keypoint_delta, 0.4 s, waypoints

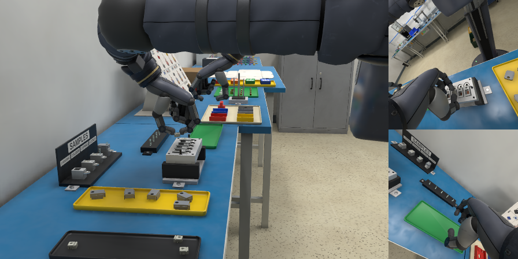R 43 220 1150, 0 100 0, -99 0 13, 22, tips 17 21 107, 17 72 108, 6 44 74, -10 41 66, -21 39 60. L -39 239 855, 0 100 -1, -99 0 -16, 3, tips 17 -33 107, 18 -57 108, 7 -45 63, -10 -42 56, -22 -42 51. Base. Camera 331, 0 26 97, 100 1 0

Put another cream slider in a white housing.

R500500500505500498496500500t500500499i500500500m500500500r500499500l501500499 L513515539503501504494501496t500492496i502508496m500501500r500500500l500500500 B500500500
